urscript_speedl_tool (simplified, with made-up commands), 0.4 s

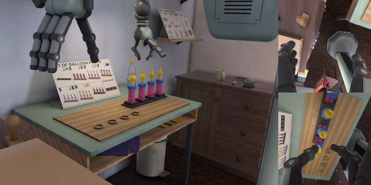R 29 150 1237, 7 100 -2, 94 -7 -34, 27, tips 0 -23 145, 23 101 131, 0 21 147, -23 102 130. L -138 75 517, 0 100 0, 47 0 88, 126, tips 0 76 145, 23 -74 147, 0 -74 147, -23 -74 147. Base. Camera 398, 1 26 96, 100 -5 0

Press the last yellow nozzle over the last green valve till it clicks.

right: speedl(in_tool([0.001, 0.003, -0.040, 0.00, 0.00, 0.00]), a=5)
right: rq_move(201)
right: set_thumb([0.000, 0.000, 0.000])
right: set_index([0.000, 0.002, -0.003])
right: set_middle([0.000, 0.000, 0.000])
right: set_ring([0.000, 0.000, 0.000])
left: speedl(in_tool([0.000, 0.000, 0.000, 0.00, 0.00, 0.00]), a=5)
left: rq_move(0)
left: set_thumb([0.000, 0.000, 0.000])
left: set_index([0.000, 0.000, 0.000])
left: set_middle([0.000, 0.000, 0.000])
left: set_ring([0.000, 0.000, 0.000])
set_base([0.000, 0.000, 0.000])
